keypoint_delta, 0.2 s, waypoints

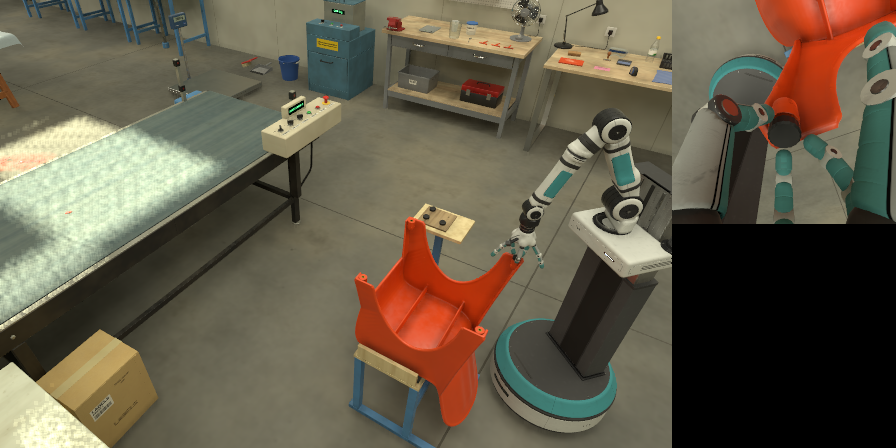R 784 1346 1475, 0 100 0, 37 0 93, 41, tips 0 -29 146, 100 -32 139, 17 23 146, -17 23 147, -99 -32 140. Base. Camera 1840, 0 62 78, 100 0 0

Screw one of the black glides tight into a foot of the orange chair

R500501499528499492473499509t500499500i511496491m500500500r499501500l487496491 B500500500
